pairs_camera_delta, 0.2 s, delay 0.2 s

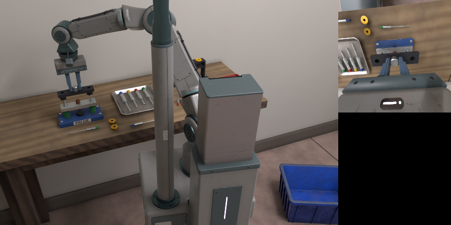R -369 -100 1343, 2 83 55, -93 21 -29, 23. Base. Camera 808, -1 -83 -56

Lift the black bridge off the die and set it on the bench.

position x=-1 y=-55 z=+43 rotation rx=+0.1 ry=-0.1 rz=+0.1 grip=-23 | base forward=+0 left=+0 turn_left=+0.0
